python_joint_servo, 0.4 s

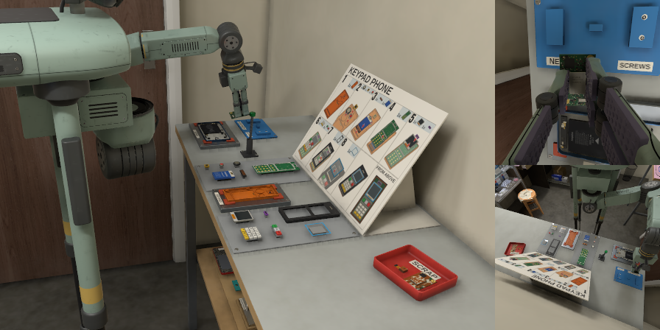R joints -93 110 78 104 82 84 -5, 657 328 924, 26 19 -95, -13 -96 -23, 16. Torso joints 557. Base. Camera 26 -1025 1420, 40 81 -42, 90 -43 3
arm.servo_j([-1.629, 1.920, 1.361, 1.822, 1.434, 1.471, -0.087])
arm.gripper.move(0.016)
torso.move(0.557)
base.move(0.000, 0.000, 0.000)

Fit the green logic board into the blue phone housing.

arm.servo_j([-1.760, 1.896, 1.305, 1.964, 1.220, 1.596, -0.101])
arm.gripper.move(0.012)
